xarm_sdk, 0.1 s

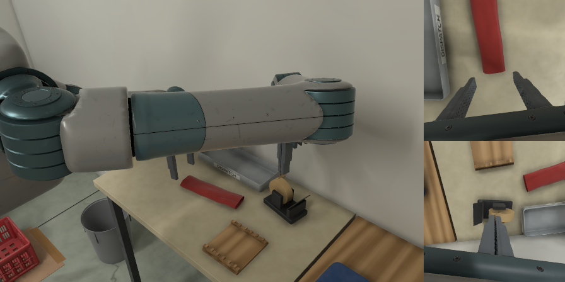R 664 -221 174, 0 0 -100, 24 97 0, 2. L 551 108 62, 0 0 -100, -98 -21 0, 80. Base. Camera -64 -753 916, 54 61 -58, 72 -69 -6
right.set_servo_cartesian([664.0, -220.8, 173.7, 179.9, 0.1, 166.3])
right.set_gripper_position(10)
left.set_servo_cartesian([551.2, 107.6, 61.7, -179.9, 0.2, -77.9])
left.set_gripper_position(529)
base.move(0.0, 0.0, 0.0)

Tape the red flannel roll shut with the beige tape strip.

right.set_servo_cartesian([656.1, -176.0, 171.4, 179.9, 0.0, 155.3])
right.set_gripper_position(0)
left.set_servo_cartesian([551.8, 108.4, 60.9, -179.9, 0.2, -77.9])
base.move(0.0, -0.1, 0.0)
